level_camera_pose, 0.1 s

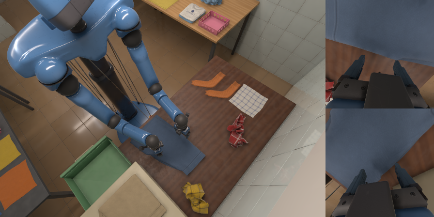R -126 1140 229, 4 100 1, 39 -1 -92, 84. L 41 1138 340, 4 100 -2, -78 5 62, 84. Base. Camera 1232, -8 90 42, 100 8 0
R469785307504600501539499408084 L510785335504600498422505562084 B500500500

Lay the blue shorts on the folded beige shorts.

R469787305503600501550499414084 L508787334502600498424503565084
